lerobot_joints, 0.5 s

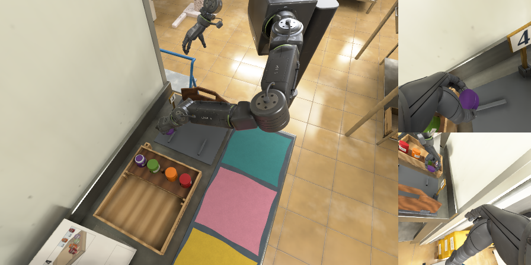R joints 138 12 -139 140 46 -43 124, 378 -29 222, 0 0 -100, 92 39 0, 81, tips 13 -10 103, 18 89 104, 3 90 105, -11 90 102, -24 88 86. L joints 82 74 -107 102 64 -31 35, 516 347 100, -2 -7 -100, -99 17 0, 38, tips 14 -15 104, 20 -66 105, 6 -66 105, -8 -35 48, -18 -34 43. Torso joints 842. Base. Camera 381 839 857, 0 -53 -85, -100 5 -3
{"right_j1.pos": 137.6, "right_j2.pos": 12.4, "right_j3.pos": -138.8, "right_j4.pos": 140.4, "right_j5.pos": 45.5, "right_j6.pos": -43.1, "right_j7.pos": 123.7, "right_grip.pos": 100, "right_thumb_x.pos": 12.5, "right_thumb_y.pos": -10.4, "right_thumb_z.pos": 103.3, "right_index_x.pos": 17.7, "right_index_y.pos": 89.0, "right_index_z.pos": 104.3, "right_middle_x.pos": 3.3, "right_middle_y.pos": 89.6, "right_middle_z.pos": 105.3, "right_ring_x.pos": -10.5, "right_ring_y.pos": 89.9, "right_ring_z.pos": 102.2, "right_little_x.pos": -23.7, "right_little_y.pos": 87.9, "right_little_z.pos": 85.8, "left_j1.pos": 81.8, "left_j2.pos": 73.7, "left_j3.pos": -107.1, "left_j4.pos": 102.4, "left_j5.pos": 63.7, "left_j6.pos": -31.4, "left_j7.pos": 35.2, "left_grip.pos": 47, "left_thumb_x.pos": 13.6, "left_thumb_y.pos": -15.5, "left_thumb_z.pos": 104.2, "left_index_x.pos": 19.8, "left_index_y.pos": -65.8, "left_index_z.pos": 105.2, "left_middle_x.pos": 5.8, "left_middle_y.pos": -65.8, "left_middle_z.pos": 104.8, "left_ring_x.pos": -8.2, "left_ring_y.pos": -34.6, "left_ring_z.pos": 47.8, "left_little_x.pos": -18.0, "left_little_y.pos": -34.0, "left_little_z.pos": 43.4, "t1.pos": 842.3, "forward.pos": 0.0, "left.pos": 0.0, "turn_left.pos": 0.0}

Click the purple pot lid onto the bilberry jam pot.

{"right_j1.pos": 137.7, "right_j2.pos": 12.4, "right_j3.pos": -138.8, "right_j4.pos": 140.4, "right_j5.pos": 45.6, "right_j6.pos": -43.1, "right_j7.pos": 123.7, "right_grip.pos": 100, "right_thumb_x.pos": 12.5, "right_thumb_y.pos": -10.3, "right_thumb_z.pos": 103.3, "right_index_x.pos": 17.8, "right_index_y.pos": 89.0, "right_index_z.pos": 104.3, "right_middle_x.pos": 3.3, "right_middle_y.pos": 89.6, "right_middle_z.pos": 105.3, "right_ring_x.pos": -10.6, "right_ring_y.pos": 89.9, "right_ring_z.pos": 102.2, "right_little_x.pos": -23.7, "right_little_y.pos": 87.8, "right_little_z.pos": 85.8, "left_j1.pos": 81.7, "left_j2.pos": 66.0, "left_j3.pos": -103.0, "left_j4.pos": 87.7, "left_j5.pos": 59.8, "left_j6.pos": -39.0, "left_j7.pos": 52.4, "left_grip.pos": 29, "left_thumb_x.pos": 14.9, "left_thumb_y.pos": -32.9, "left_thumb_z.pos": 100.3, "left_index_x.pos": 19.4, "left_index_y.pos": -57.5, "left_index_z.pos": 104.0, "left_middle_x.pos": 5.4, "left_middle_y.pos": -57.4, "left_middle_z.pos": 103.0, "left_ring_x.pos": -8.3, "left_ring_y.pos": -34.8, "left_ring_z.pos": 47.6, "left_little_x.pos": -17.7, "left_little_y.pos": -34.0, "left_little_z.pos": 43.4, "t1.pos": 842.2, "forward.pos": 0.0, "left.pos": 0.0, "turn_left.pos": 0.0}
